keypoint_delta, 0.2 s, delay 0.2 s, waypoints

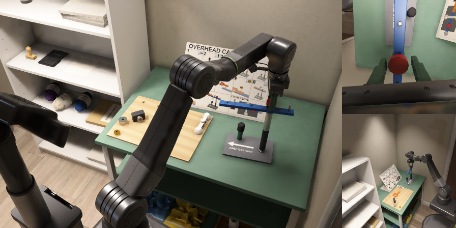R 345 872 1016, 0 100 0, 15 0 99, 48. Camera 1143, -2 67 74, 100 3 0

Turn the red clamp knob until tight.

R500500499557500519444500483
